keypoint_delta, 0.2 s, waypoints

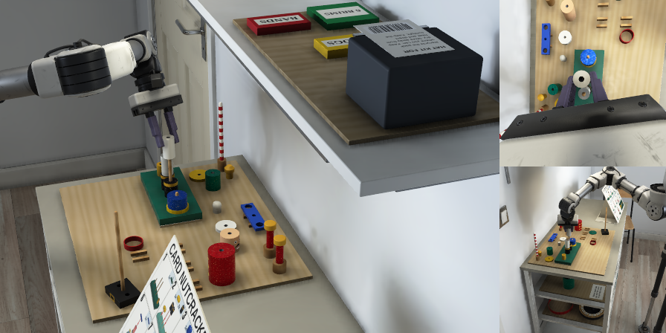R -194 866 1714, 27 87 -42, -84 0 -54, 27. Base. Camera 1044, 0 48 88, 100 1 0

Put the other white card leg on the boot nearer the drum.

R500506499496500500504500504 B499500500
